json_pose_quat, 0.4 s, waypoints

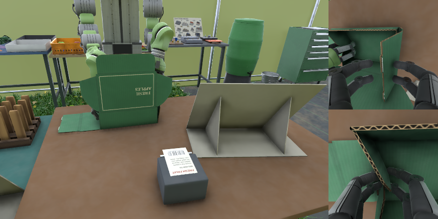R 634 -80 13, 1 0 -100, -11 99 0, 0, tips 18 0 142, 18 15 142, -18 6 142, -18 -10 143. L 606 125 129, 24 -26 -94, -5 96 -28, 40, tips 18 28 130, 18 -29 130, -18 -28 130, -18 28 131. Base. Camera 1495 38 486, -88 16 -45, 16 99 3
{"right": {"position": [0.634, -0.080, 0.013], "rotation": [0.003, -0.055, 0.998, 0.000], "gripper": 0.000, "thumb": [0.018, 0.000, 0.142], "index": [0.018, 0.015, 0.142], "middle": [-0.018, 0.006, 0.142], "ring": [-0.018, -0.010, 0.143]}, "left": {"position": [0.606, 0.125, 0.129], "rotation": [0.115, -0.041, 0.983, -0.138], "gripper": 0.040, "thumb": [0.018, 0.028, 0.130], "index": [0.018, -0.029, 0.130], "middle": [-0.018, -0.028, 0.130], "ring": [-0.018, 0.028, 0.131]}, "base": [0.000, 0.000, 0.000]}

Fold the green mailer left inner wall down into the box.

{"right": {"position": [0.630, -0.078, -0.001], "rotation": [0.000, -0.053, 0.999, 0.000], "thumb": [0.018, 0.006, 0.139], "index": [0.018, 0.012, 0.143], "middle": [-0.018, 0.002, 0.140], "ring": [-0.018, -0.006, 0.142]}, "left": {"position": [0.591, 0.219, 0.162], "rotation": [0.066, -0.044, 0.978, -0.190], "thumb": [0.019, 0.028, 0.130], "middle": [-0.018, -0.029, 0.131], "ring": [-0.018, 0.028, 0.130]}}
